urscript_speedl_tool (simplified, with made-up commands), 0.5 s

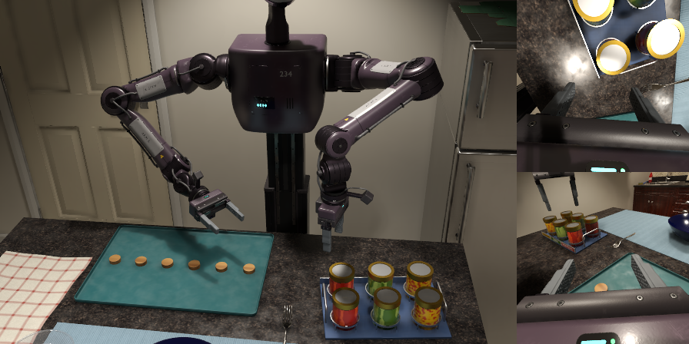R -130 948 1370, 64 21 -74, -75 0 -66, 84. L 161 914 1234, 0 100 0, -45 0 -90, 82. Base. Camera 1101, -2 49 87, 100 4 0

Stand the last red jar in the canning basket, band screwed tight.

right: speedl(in_tool([0.000, 0.001, 0.000, 0.00, 0.00, 0.00]), a=5)
right: rq_move(61)
left: speedl(in_tool([-0.027, -0.014, -0.039, 0.00, 0.00, 0.00]), a=5)
left: rq_move(65)
set_base([0.000, 0.000, 0.000])
